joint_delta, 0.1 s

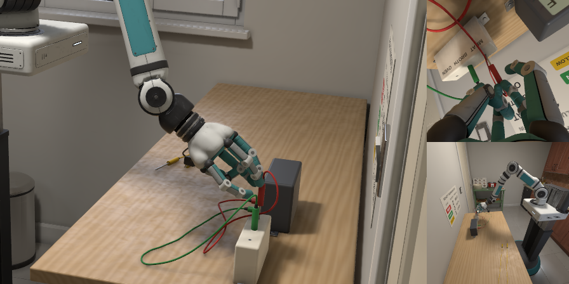R joints 29 51 105 134 34 -158, 702 -236 156, 81 2 -59, 59 1 81, 20, tips 0 28 100, 33 -11 147, 8 11 149, -7 11 149, -33 -11 147. Torso joints 857. Camera 904 -1525 658, -21 93 -31, 97 24 6

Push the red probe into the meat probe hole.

R496497497490486513483t500500500i500501500m489494494r511492493l500500500
